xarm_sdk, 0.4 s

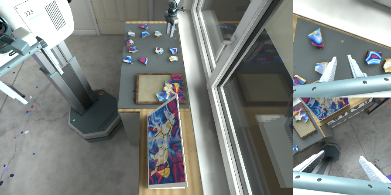R 458 -251 561, 0 0 -100, 0 -100 0, 128. L 398 727 70, 0 0 -100, 89 -46 0, 40. Base. Camera 905 -302 1004, -29 40 -87, 81 58 0
right.set_servo_cartesian([458.2, -250.6, 561.0, 180.0, 0.1, 0.0])
right.set_gripper_position(850)
left.set_servo_cartesian([397.7, 727.4, 70.5, 179.8, 0.2, 62.9])
left.set_gripper_position(263)
base.move(0.0, 0.0, 0.0)

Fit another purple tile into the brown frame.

right.set_servo_cartesian([457.8, -250.0, 561.3, 180.0, 0.1, 0.0])
left.set_servo_cartesian([365.9, 822.9, 68.4, 179.8, 0.3, 61.5])
left.set_gripper_position(391)
